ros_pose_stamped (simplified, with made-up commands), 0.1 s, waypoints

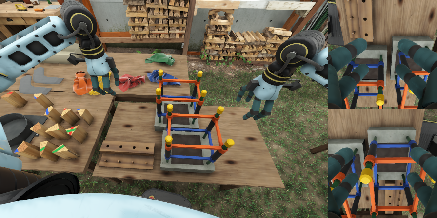R 471 -230 431, 1 0 -100, -99 -15 -1, 67, tips 19 -42 131, 19 41 131, -19 42 132, -19 -41 131. L 434 290 466, 0 0 -100, 99 15 0, 36, tips 19 26 131, 19 -26 131, -19 -26 131, -19 26 131. Base. Camera 127 16 799, 59 12 -80, 20 -98 0
right_pose: {position: {x: 0.4714, y: -0.2296, z: 0.4312}, orientation: {x: -0.757, y: 0.654, z: -0.002, w: 0.004}}
right_gripper: {position: 0.0668}
right_thumb: {thumb_x: 0.0186, thumb_y: -0.0419, thumb_z: 0.1312}
right_index: {index_x: 0.0186, index_y: 0.0411, index_z: 0.1314}
right_middle: {middle_x: -0.0186, middle_y: 0.0416, middle_z: 0.1316}
right_ring: {ring_x: -0.0186, ring_y: -0.0413, ring_z: 0.1313}
left_pose: {position: {x: 0.4339, y: 0.2900, z: 0.4660}, orientation: {x: 0.651, y: 0.759, z: -0.001, w: 0.000}}
left_gripper: {position: 0.0358}
left_thumb: {thumb_x: 0.0186, thumb_y: 0.0261, thumb_z: 0.1308}
left_index: {index_x: 0.0186, index_y: -0.0259, index_z: 0.1310}
left_middle: {middle_x: -0.0186, middle_y: -0.0262, middle_z: 0.1306}
left_ring: {ring_x: -0.0186, ring_y: 0.0257, ring_z: 0.1308}
base: {forward: 0.0000, left: 0.0000, turn_left: 0.000}

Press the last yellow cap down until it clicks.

right_pose: {position: {x: 0.4372, y: -0.2840, z: 0.4618}, orientation: {x: -0.758, y: 0.653, z: -0.003, w: 0.008}}
right_gripper: {position: 0.0693}
right_thumb: {thumb_x: 0.0186, thumb_y: -0.0426, thumb_z: 0.1317}
right_index: {index_x: 0.0186, index_y: 0.0430, index_z: 0.1313}
right_middle: {middle_x: -0.0186, middle_y: 0.0437, middle_z: 0.1315}
right_ring: {ring_x: -0.0186, ring_y: -0.0427, ring_z: 0.1310}
left_pose: {position: {x: 0.4339, y: 0.2900, z: 0.4661}, orientation: {x: 0.651, y: 0.759, z: 0.000, w: -0.001}}
left_gripper: {position: 0.0361}
left_thumb: {thumb_x: 0.0186, thumb_y: 0.0263, thumb_z: 0.1308}
left_index: {index_x: 0.0186, index_y: -0.0262, index_z: 0.1311}
left_middle: {middle_x: -0.0186, middle_y: -0.0269, middle_z: 0.1307}
left_ring: {ring_x: -0.0186, ring_y: 0.0265, ring_z: 0.1307}
base: {forward: 0.0000, left: 0.0003, turn_left: 0.000}
